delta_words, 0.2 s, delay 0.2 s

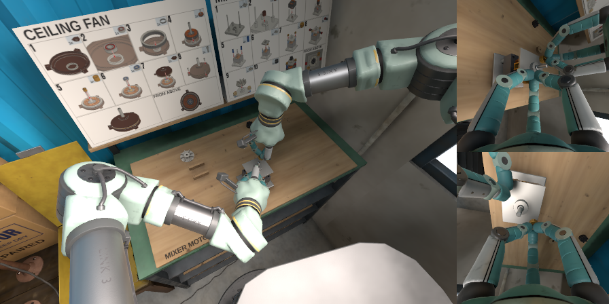R 103 538 377, 0 100 -1, -11 1 99, 3, tips 0 -9 146, 8 5 146, -8 5 147. L 75 545 301, 21 50 84, 12 -87 48, 0, tips 0 10 146, 7 -1 146, -6 -1 145. Base. Camera 683, -1 82 58, 100 1 0

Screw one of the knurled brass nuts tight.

R down 11 away 1 ccw 26 open 1t500500500i500500500m500500500 L left 1 down 4 tipaway 0t500497499i496498499m503495500 B500500500
